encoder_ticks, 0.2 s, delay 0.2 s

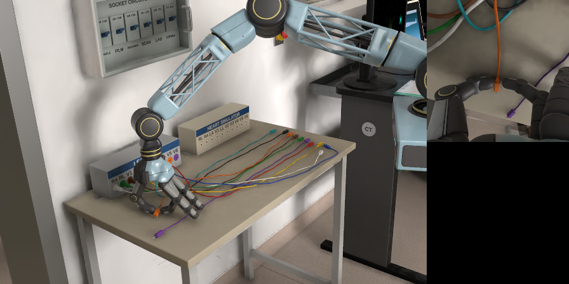R joints 6 67 34 75 -35 50 -147, 834 208 5, -5 7 -100, -100 -3 4, 16, tips 0 -21 158, 30 123 159, 0 18 160, -30 123 158. Torso joints 569. Base. Camera 260 1490 799, 27 -88 -38, -96 -27 -6
2111,2812,2431,2898,1646,2620,376,16,0,-21,158,30,123,159,0,18,160,-30,123,158,569,0,0,2048

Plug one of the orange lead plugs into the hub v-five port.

2111,2813,2431,2897,1646,2619,376,6,0,-15,158,30,125,157,0,13,160,-30,125,157,569,0,0,2048
